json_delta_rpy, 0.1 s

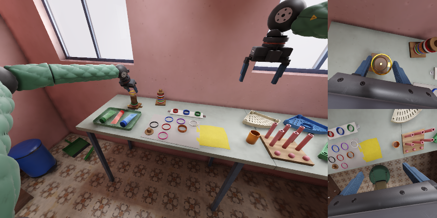R 711 -235 375, 0 0 -100, 0 -100 0, 110. L 937 482 145, 50 -2 -87, -4 -100 0, 59. Base. Camera 149 23 542, 81 21 -55, 25 -97 0

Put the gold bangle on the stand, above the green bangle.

{"left": {"position": {"x": 0.0, "y": 0.1, "z": -14.0}, "grip": 0.51}}
